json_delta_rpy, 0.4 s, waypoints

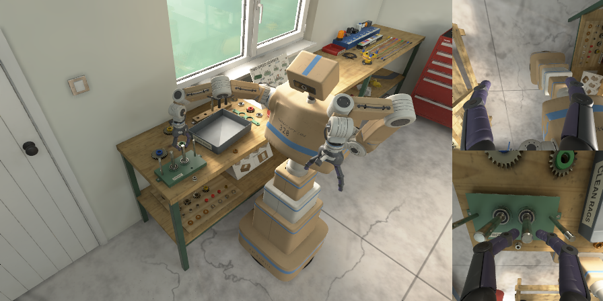R 470 -448 138, -2 1 -100, -100 1 2, 28, tips 0 -23 146, 0 22 146. L 329 282 366, 0 0 -100, 0 -100 0, 126, tips 0 75 146, 0 -74 147. Base. Camera 1102 569 1151, -51 -55 -66, -73 68 0

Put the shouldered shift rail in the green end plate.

{"right": {"position": {"x": -6.4, "y": -3.6, "z": 39.0}, "grip": 0.21, "thumb": {"thumb_x": 0.0, "thumb_y": 1.0, "thumb_z": 0.0}, "index": {"index_x": 0.0, "index_y": -0.2, "index_z": -0.1}}, "left": {"position": {"x": -0.1, "y": 0.1, "z": 0.0}}, "base": {"forward": -0.1, "left": 0.0, "turn_left": 0.0}}
